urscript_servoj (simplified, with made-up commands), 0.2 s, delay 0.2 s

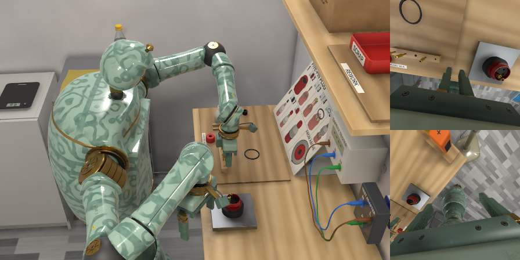R joints 135 77 -96 128 -117 137 -148, 334 -334 312, 0 0 -100, -50 -87 0, 110. L joints 107 30 -106 115 118 -91 114, 417 99 120, 0 0 -100, 7 -100 0, 18. Torso joints 305. Base. Camera 386 -1090 1216, -6 78 -63, 100 6 -2
right: servoj([2.3599, 1.3426, -1.6840, 2.2297, -2.0359, 2.3963, -2.5748])
right: rq_move(0)
left: servoj([1.8597, 0.5268, -1.8516, 1.9986, 2.0675, -1.5810, 1.9895])
left: rq_move(213)
set_torso([0.305])
set_base([0.000, 0.000, 0.0000])

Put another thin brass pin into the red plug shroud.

right: servoj([2.3597, 1.3426, -1.6850, 2.2293, -2.0377, 2.3967, -2.5760])
left: servoj([1.8273, 0.7896, -1.8484, 2.1156, 2.0290, -1.6350, 1.6274])
set_base([0.000, 0.000, -0.0002])
